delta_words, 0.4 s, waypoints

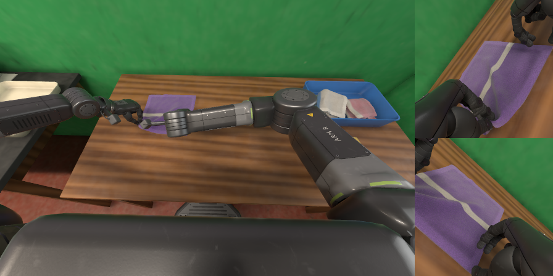R -103 525 356, 0 100 5, -4 -5 100, 27, tips 15 26 125, 24 68 126, 6 67 126, -10 40 66, -21 40 59. L -299 515 383, 0 100 0, -55 0 -83, 0, tips 13 -40 125, 25 -49 125, 6 -52 126, -10 -43 56, -22 -42 51. Base. Camera 568, 0 86 50, 100 0 0

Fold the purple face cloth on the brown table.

R left 5 down 20 near 4 cw 1 close 1t500500499i500500500m500500500r500499500l501500499 L left 1 ccw 1t506462480i494517492m498518489r500500500l501501501 B500500500
